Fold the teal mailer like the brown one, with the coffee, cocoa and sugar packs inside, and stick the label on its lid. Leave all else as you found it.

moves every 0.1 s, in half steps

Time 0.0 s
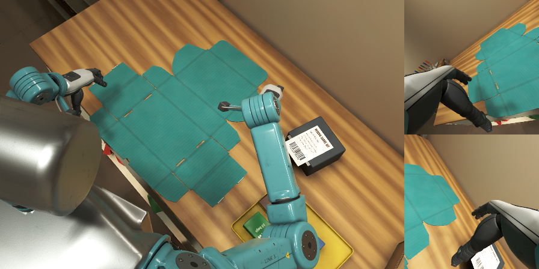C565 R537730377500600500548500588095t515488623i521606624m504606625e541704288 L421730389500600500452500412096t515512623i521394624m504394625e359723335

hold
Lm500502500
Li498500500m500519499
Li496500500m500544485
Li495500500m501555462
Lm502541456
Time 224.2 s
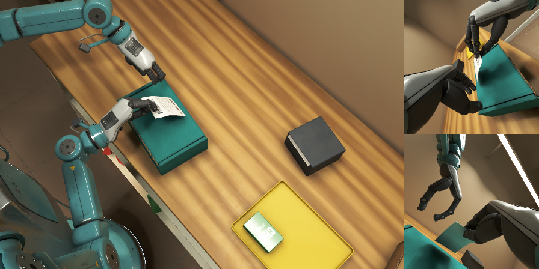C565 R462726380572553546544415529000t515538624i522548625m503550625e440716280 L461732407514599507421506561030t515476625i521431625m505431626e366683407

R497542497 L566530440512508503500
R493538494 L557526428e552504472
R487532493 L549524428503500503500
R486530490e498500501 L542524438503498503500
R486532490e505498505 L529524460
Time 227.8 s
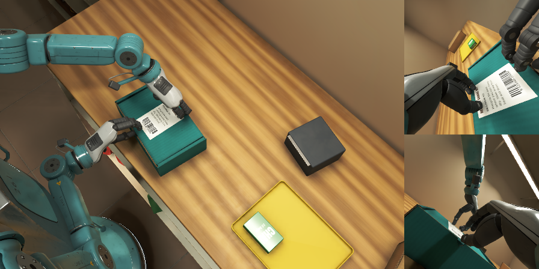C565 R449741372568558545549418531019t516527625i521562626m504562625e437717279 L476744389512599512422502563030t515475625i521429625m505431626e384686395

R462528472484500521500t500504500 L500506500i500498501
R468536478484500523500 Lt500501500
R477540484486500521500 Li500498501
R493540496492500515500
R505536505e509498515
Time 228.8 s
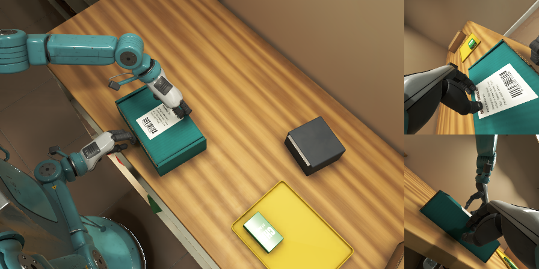C565 R443754367556574537562433540016t516531625i521562626m504562625e434717276 L477744389512599512422502563030t515476625i521431626m505431626e384686395

L496508501
R502502499 L485508492
L473508483
R500500500498498500500 L464508479
L462508478
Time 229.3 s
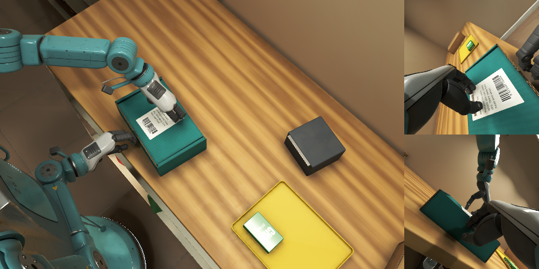C565 R443754367556574537562433541016t516531625i521562626m504562625e434718276 L472744385512598512422502563031t515476625i521429626m505431626e379688397

R502500500500500500500 L463508476i501501500
L463508476
L463508476
L462508478i501501500
L462508478i500501500
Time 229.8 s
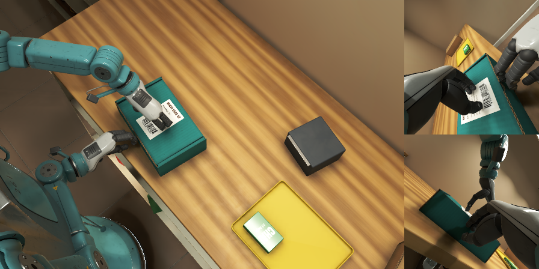C565 R443754367556574537562433541016t516531625i521562626m504562625e435718276 L464744380512598512422502563031t515476625i521430625m505431626e370691399

L462508478
L463508476i500501500
L464508479
L475506485i501501500
hold
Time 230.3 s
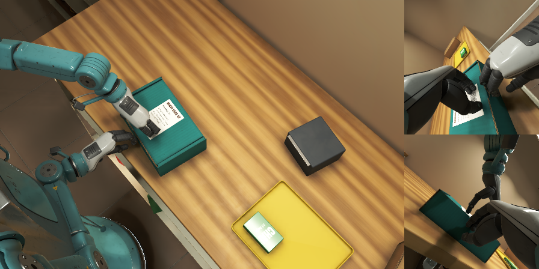C565 R443754367556574537562433541016t516531625i521562626m504562625e435718276 L456745375512598512422502563030t515476625i521431625m505431626e363693400

L496506499
hold
R499498498t499498500i500502500m500503501 L498506501500500502500
R489488487t499492500i500508500m500508501 L501506504497500497500
R484478473500498502500t500487500i500513500m500513501 L508506510495502495500
R504466460497494503500t500486500i500514500m500514500 L518506519495502495500
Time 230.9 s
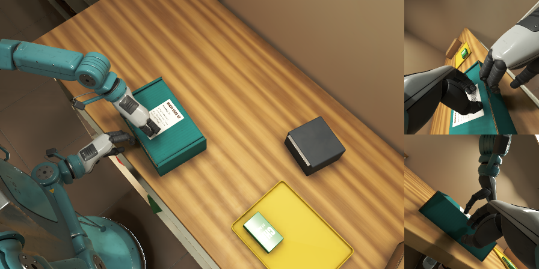C565 R442752365556574537562433541025t515527625i521567626m504567626e435718273 L456745375514598510422504563030t516476625i522432625m505431626e363693400

R535456449495492505500 L529508524497500495500
R556450440495490505500e570496425 L535508525i499499500
R563446437497490505500e579488423 L536508528t498500500
R565444438497488505500e579478423 L536506528t497500500
R567444438495488505500e577468422 L538506530
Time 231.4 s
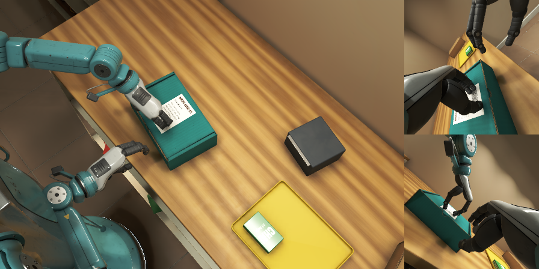C565 R454738348548579539561438550049t515515625i521579626m504579626e452716253 L465745381516598509422507563030t517475624i521431625m505431626e370691399

R567446436494490507500e577458424 L538506528
R562450441497490505500e573450432 L538504528t497500500
R538468464497494503500 L538504528
R513488489 L536504528
L522502518t498501500
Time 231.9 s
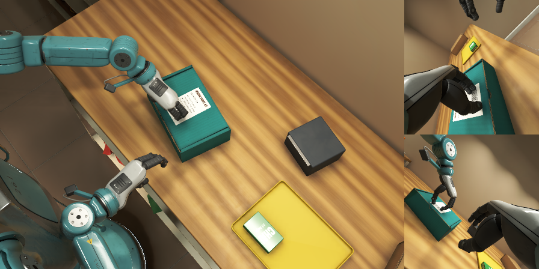C565 R465728336541582539560443556049t515515625i521579626m504579626e466707239 L475745388516598509422507563030t515475624i521430625m505431626e381688396

hold
hold
hold
L497482503t500507500i500495500m500495500
L492460508498498500500t500513500i500490500m500490500
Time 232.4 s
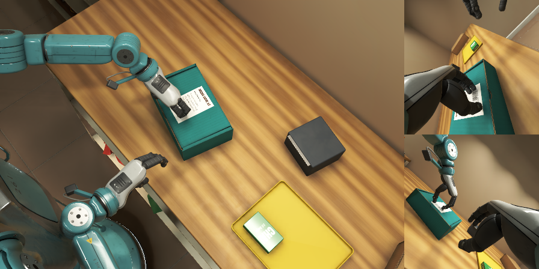C565 R465728337542582539560443556049t515515625i521579626m504579626e466707239 L476742389516598509422507563036t513479624i521428625m505428626e382687396

L474452520496494499500t501510500
L452456534494488500500t501505500
R500500500 L435462548490484500500e425490543
L424466557488480499500
L421466561488480499500t501499500
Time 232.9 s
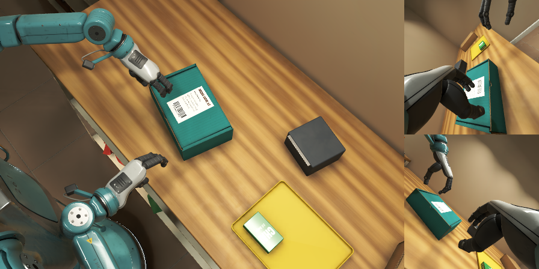C565 R465728337542582539560443556049t515515625i521579626m504579626e466707239 L461731400516599504415512551051t514486624i521421625m504421626e366685406

L419466560490480500500
L419466560489478501500
L420468558487478501500
L421466559488480499500
L424468555490482500500
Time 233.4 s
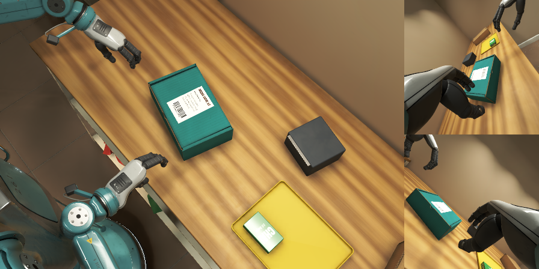C565 R465728337542582539560443556049t515515625i521579626m504579626e466707239 L442723414516599497407516534050t515485624i521421625m504421626e343680412

L452480535494488500500
hold
hold
L502502500
hold
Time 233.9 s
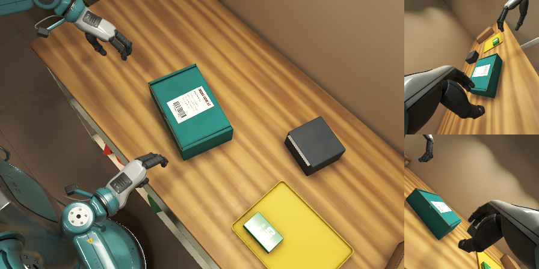C565 R466728337542582539560443556049t515515625i521579626m504579626e466707239 L436721419516599495406517528050t515485624i521421625m504421626e337678412

hold
hold
hold
hold
hold
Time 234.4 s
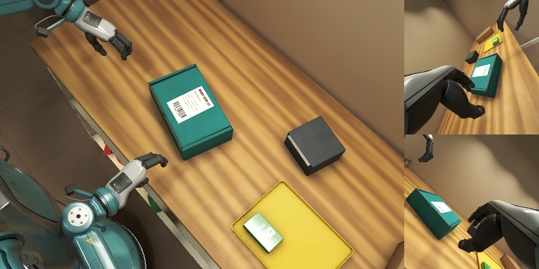C565 R465728337542582539560443556049t515515625i521579626m504579626e466707239 L436721419516599495406517528050t515485624i521421625m504421626e337678412

hold
hold
hold
hold
hold
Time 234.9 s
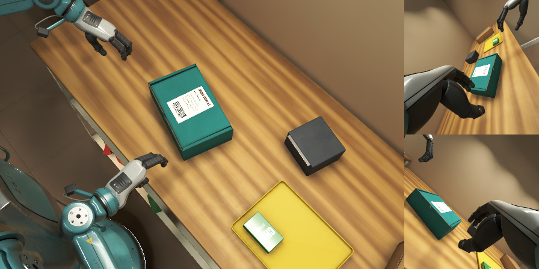C565 R465728337542582539560443556049t515515625i521579626m504579626e466707239 L436721419516599495406517528050t515485624i521421625m504421626e337678412

done
